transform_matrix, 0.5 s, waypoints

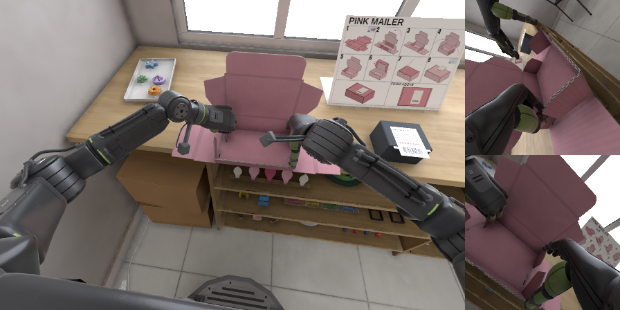R 500 -97 905, 19 -2 -98, 98 9 19, 96, tips 15 -13 123, 21 106 124, 4 107 125, -12 107 122, -27 101 104. L 578 102 844, 49 0 -87, -10 99 -6, 0, tips 13 -42 123, 16 -53 126, 6 -45 63, -10 -43 56, -22 -41 51. Base. Head 8 53. Camera 91 10 1369, 60 8 -80, 14 -99 0
right matrix: -0.089 0.977 0.193 0.500 0.995 0.094 -0.016 -0.097 -0.034 0.191 -0.981 0.905; gripper: 0.096; thumb: 0.015 -0.013 0.123; index: 0.021 0.106 0.124; middle: 0.004 0.107 0.125; ring: -0.012 0.107 0.122; little: -0.027 0.101 0.104
left matrix: -0.865 -0.097 0.492 0.578 -0.113 0.994 -0.004 0.102 -0.488 -0.060 -0.871 0.844; gripper: 0.000; thumb: 0.013 -0.042 0.123; index: 0.016 -0.053 0.126; middle: 0.006 -0.045 0.063; ring: -0.010 -0.043 0.056; little: -0.022 -0.041 0.051
base: 0.000 0.000 0.000
head: 0.141 0.924

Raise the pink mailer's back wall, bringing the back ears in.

right matrix: 0.081 0.975 0.206 0.504 0.996 -0.075 -0.040 -0.104 -0.023 0.208 -0.978 0.881; ring: -0.012 0.107 0.121; little: -0.028 0.104 0.102
left matrix: -0.876 -0.095 0.474 0.578 -0.104 0.995 0.007 0.105 -0.472 -0.043 -0.881 0.826; thumb: 0.019 -0.070 0.108; index: 0.023 -0.021 0.108; little: -0.021 -0.041 0.052
head: 0.143 0.922
